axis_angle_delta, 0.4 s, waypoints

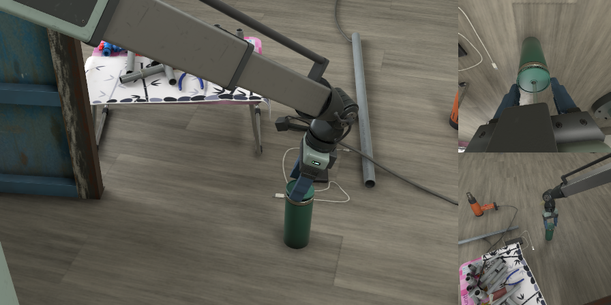R 572 553 174, -31 3 -95, -8 -100 0, 62. Camera 436 -572 1141, -1 79 -62, 100 1 0

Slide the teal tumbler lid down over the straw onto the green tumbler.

position: 0.0 0.0 -0.3; rotation: 0.19 0.98 -0.05 0.3; gripper: 7.2
